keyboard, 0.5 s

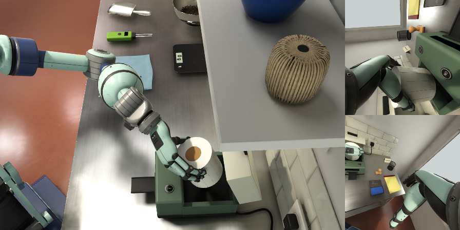R -416 515 335, 0 100 0, 73 0 -68, 96, tips 15 -12 123, 21 106 124, 4 106 125, -13 107 122. L 42 749 458, 85 52 4, -4 0 100, 93, tips 15 10 123, 21 -98 126, 4 -98 125, -12 -95 122. Camera 923, -2 78 63, 100 2 0

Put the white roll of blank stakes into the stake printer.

L> d23 f31 w1 k1 j13 x15
